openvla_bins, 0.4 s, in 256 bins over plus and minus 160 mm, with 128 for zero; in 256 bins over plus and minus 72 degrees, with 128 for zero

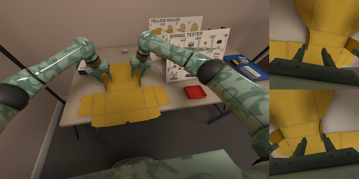R 16 -89 602, -18 62 76, 97 -1 25, 50. L -169 -58 577, 20 56 81, 97 -24 -7, 50. Base. Head -9 53. Camera 520, 0 -60 -80

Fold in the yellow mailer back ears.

143 124 127 130 139 120 116 114 128 124 126 117 136 117 128 128 128 128 128
